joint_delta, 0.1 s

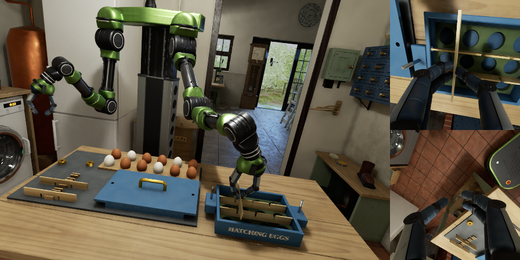R joints 5 1 137 -22 -93 -161, 468 -302 180, 11 -8 -99, -82 56 -14, 25, tips 0 -22 145, 12 20 146, -12 20 146. L joints 38 43 58 -31 -88 -120, 552 652 91, -3 -12 -99, -21 97 -11, 0, tips 0 8 145, 12 -8 146, -12 -8 146. Torso joints 599. Base. Camera 1198 645 501, -92 -25 -32, -30 95 12

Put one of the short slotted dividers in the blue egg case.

R500500500500500500501t500500500i500500500m500500500 L496497503499498503500t500485493i500512495m500512494
